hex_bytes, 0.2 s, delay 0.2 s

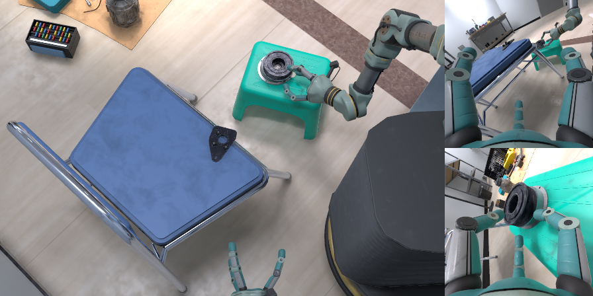R 230 1615 916, -69 35 63, 26 94 -23, 58, tips 0 -36 147, 32 19 146, -32 19 146. L 67 1405 289, -3 7 100, 100 -1 3, 142, tips 0 82 147, 71 -41 147, -71 -41 147. Camera 1878, 0 92 38, 100 0 0

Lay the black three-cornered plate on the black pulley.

70F6A57BE84B7037C4C8E8008158027EF7F58018177F1800800800800800800800000800800800800800800800800800
